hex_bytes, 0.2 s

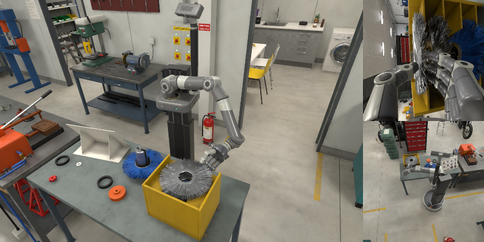R 84 957 979, -80 21 -56, 18 98 12, 21, tips 0 -24 176, 30 20 179, 0 20 178, -30 21 178. Base. Camera 1192, -2 55 84, 100 4 0

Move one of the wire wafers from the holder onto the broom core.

800800800800800800F8D8008527DE8007E47EB8007EB7EC8007DE7EC800800800
